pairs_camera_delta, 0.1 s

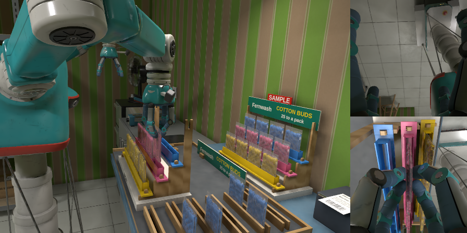R -45 42 630, -3 98 20, -91 -10 40, 10, tips 0 -11 124, 12 0 124, 0 13 123, -12 0 123. L -320 -208 1166, -3 98 20, 90 12 -42, 126, tips 0 73 123, 73 0 123, 0 -73 123, -73 0 123. Base. Camera 372, 3 -98 -21

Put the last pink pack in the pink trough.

R: position x=-1 y=+12 z=+3 rotation rx=-0.4 ry=+0.1 rz=-0.5 grip=-10 thumb thumb_x=+0 thumb_y=+6 thumb_z=-2 index index_x=-9 index_y=+0 index_z=-5 middle middle_x=+2 middle_y=-7 middle_z=-3 ring ring_x=+5 ring_y=+0 ring_z=-3 | L: position x=+0 y=+0 z=+0 | base forward=+0 left=+0 turn_left=+0.0
